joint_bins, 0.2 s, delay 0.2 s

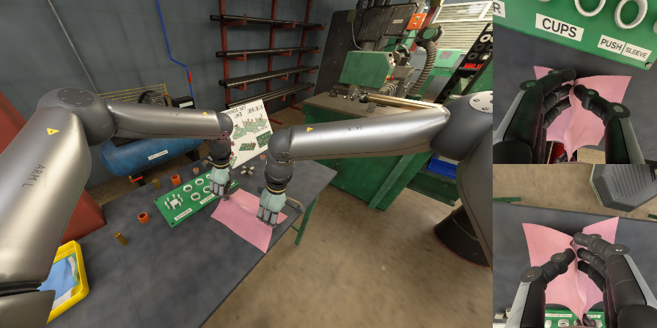R joints 113 16 -114 103 -67 19 25, 490 -42 57, -3 2 -100, -88 48 3, 0, tips 0 -8 144, 23 8 147, 0 10 146, -23 8 147. L joints 113 19 -122 85 -69 24 -55, 591 145 55, -3 2 -100, 88 -48 -3, 0, tips 0 8 143, 23 -8 146, 0 -10 146, -23 -8 146. Torso joints 651. Base. Head 6 37. Camera 142 9 560, 79 8 -61, 10 -100 0

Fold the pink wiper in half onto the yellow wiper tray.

135 129 132 129 124 134 122 0 128 128 128 128 128 128 128 128 128 128 128 128 135 134 133 135 123 130 135 0 128 128 128 128 128 128 128 128 128 128 128 128 128 128 128 128 128 128
